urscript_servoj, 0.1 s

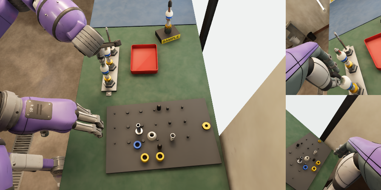R joints 135 30 -65 118 -96 111 -97, 418 -46 381, 0 0 -100, 100 0 0, 96, tips 15 -12 123, 21 106 124, 4 106 125, -13 107 122. L joints 142 49 -119 107 85 -109 147, 470 315 189, 1 0 -100, 12 -99 0, 11, tips 15 -33 125, 24 -59 126, 7 -59 126, -10 -40 63. Torso joints 437. Base. Camera 560 -245 806, 6 51 -86, 98 -17 -4
servoj([2.3622, 0.5253, -1.1334, 2.0542, -1.6767, 1.9359, -1.6884]) # right
rq_move(0) # right
set_thumb([0.015, -0.012, 0.123]) # right
set_index([0.021, 0.106, 0.124]) # right
set_middle([0.004, 0.106, 0.125]) # right
set_ring([-0.013, 0.107, 0.122]) # right
servoj([2.4840, 0.8601, -2.0821, 1.8645, 1.4791, -1.9039, 2.5742]) # left
rq_move(227) # left
set_thumb([0.015, -0.033, 0.125]) # left
set_index([0.024, -0.059, 0.126]) # left
set_middle([0.007, -0.059, 0.126]) # left
set_ring([-0.010, -0.040, 0.063]) # left
set_torso([0.437])
set_base([0.000, 0.000, 0.0000])

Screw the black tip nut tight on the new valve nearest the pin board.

servoj([2.3655, 0.5234, -1.1321, 2.0532, -1.6748, 1.9380, -1.6873]) # right
servoj([2.5238, 0.9410, -2.0978, 1.9994, 1.3365, -1.8171, 2.3439]) # left
rq_move(255) # left
set_thumb([0.016, -0.042, 0.122]) # left
set_index([0.023, -0.053, 0.124]) # left
set_middle([0.007, -0.057, 0.125]) # left
set_ring([-0.010, -0.040, 0.061]) # left
set_base([0.000, 0.000, 0.0002])
